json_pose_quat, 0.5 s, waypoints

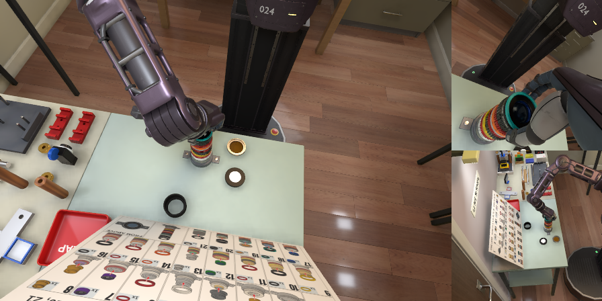R 426 -134 142, 0 0 -100, -95 33 0, 51, tips 12 7 104, 20 70 105, 5 70 105, -8 33 55, -18 33 50. Base. Camera 712 -69 621, -46 0 -89, -16 98 8
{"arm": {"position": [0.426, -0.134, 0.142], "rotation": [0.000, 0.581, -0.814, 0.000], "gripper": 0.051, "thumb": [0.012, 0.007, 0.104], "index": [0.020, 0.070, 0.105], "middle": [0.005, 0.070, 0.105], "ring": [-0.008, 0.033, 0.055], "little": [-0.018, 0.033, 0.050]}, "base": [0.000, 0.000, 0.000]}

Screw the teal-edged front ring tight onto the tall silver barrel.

{"arm": {"rotation": [0.001, 0.501, -0.865, -0.001], "gripper": 0.033, "thumb": [0.014, 0.027, 0.103], "index": [0.019, 0.060, 0.104], "middle": [0.005, 0.060, 0.103], "ring": [-0.008, 0.033, 0.052], "little": [-0.017, 0.033, 0.047]}}
